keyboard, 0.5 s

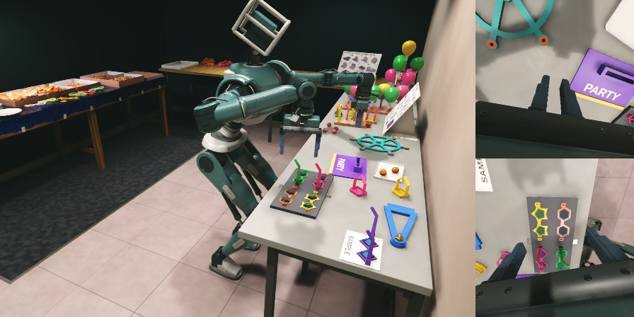R 204 429 977, 0 100 0, -98 0 20, 100. L 574 496 1460, 0 100 -1, -23 -1 -97, 19. Base. Camera 1349, 0 42 91, 100 -1 0

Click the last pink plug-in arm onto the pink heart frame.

L> d38 r8 w113 e3
